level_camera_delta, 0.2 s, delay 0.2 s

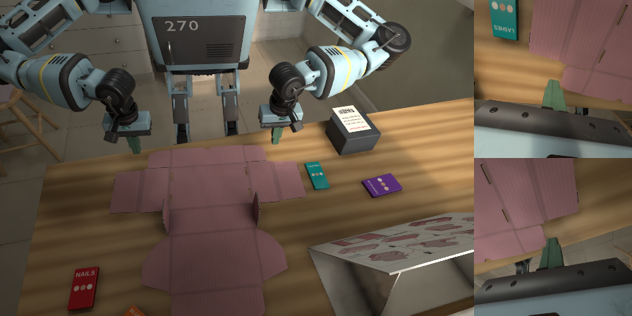R -265 623 545, -1 100 -1, -99 -1 -12, 0. L 136 621 594, 0 100 1, -99 1 -12, 0. Base. Camera 683, 3 77 64, 100 -3 0

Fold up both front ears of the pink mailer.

R505543501500500500501 L493544498 B500500500
